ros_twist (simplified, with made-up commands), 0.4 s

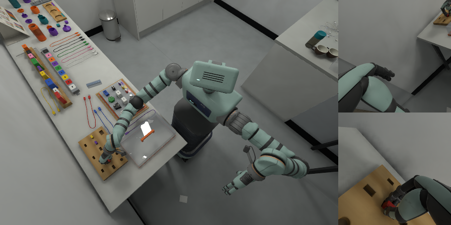R 717 -146 36, 0 0 -100, 100 -5 0, 6, tips 13 28 104, 20 46 106, 6 47 105. L 352 371 306, 0 0 -100, -100 0 0, 81, tips 13 10 103, 18 -89 104, 3 -90 105. Base. Camera 596 174 1019, -34 -28 -90, -72 69 6

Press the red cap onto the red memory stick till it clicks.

right_twist: {linear: {x: -0.107, y: -0.112, z: 0.084}, angular: {x: 0.00, y: 0.00, z: 0.00}}
right_gripper: {position: 0.000}
right_thumb: {thumb_x: 0.000, thumb_y: 0.000, thumb_z: 0.000}
right_index: {index_x: 0.000, index_y: 0.000, index_z: 0.000}
right_middle: {middle_x: 0.000, middle_y: 0.000, middle_z: 0.000}
left_twist: {linear: {x: 0.000, y: 0.000, z: 0.000}, angular: {x: 0.00, y: 0.00, z: 0.00}}
left_gripper: {position: 0.081}
left_thumb: {thumb_x: 0.000, thumb_y: 0.000, thumb_z: 0.000}
left_index: {index_x: 0.000, index_y: 0.000, index_z: 0.000}
left_middle: {middle_x: 0.000, middle_y: 0.000, middle_z: 0.000}
cmd_vel: {linear: {x: 0.000, y: 0.000}, angular: {z: 0.000}}
